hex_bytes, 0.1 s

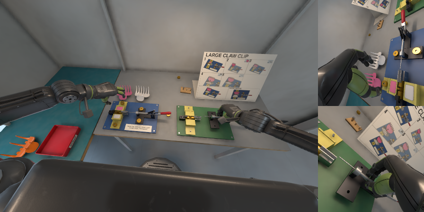R 353 540 286, 8 99 7, 1 -7 100, 2, tips 15 37 124, 24 55 126, 7 53 125, -10 43 56, -22 42 51. L -231 452 349, -1 95 30, -83 16 -54, 66, tips 15 -6 124, 24 -87 125, 6 -87 125, -10 -40 66, -22 -39 59. Base. Head 5 56. Camera 611, 0 83 56, 100 0 0

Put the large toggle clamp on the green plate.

804800812800800800FFF8008008008008008008008008008008008008008008008008008008008008004F9800800800800800800800800800800800800800800800800800800800800
